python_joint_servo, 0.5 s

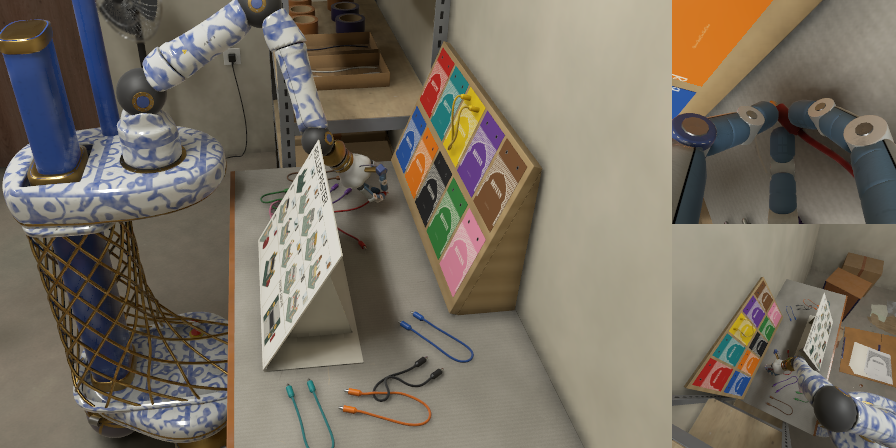R joints -9 53 -31 114 123 47 42, 614 -60 46, 64 23 -73, -69 -24 -68, 10, tips 0 -13 146, 11 6 147, -11 5 147. Torso joints 583. Base. Camera 328 -1496 963, 10 81 -57, 99 -12 -1
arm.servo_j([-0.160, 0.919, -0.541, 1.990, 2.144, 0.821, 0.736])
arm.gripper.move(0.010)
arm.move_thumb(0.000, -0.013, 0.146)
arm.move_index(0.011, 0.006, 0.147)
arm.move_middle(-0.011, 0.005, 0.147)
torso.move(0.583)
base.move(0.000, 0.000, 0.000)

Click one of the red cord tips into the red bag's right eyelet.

arm.servo_j([-0.217, 0.807, -0.613, 2.032, 2.020, 0.827, 0.575])
arm.gripper.move(0.000)
arm.move_index(0.004, 0.005, 0.145)
arm.move_middle(-0.004, 0.005, 0.144)
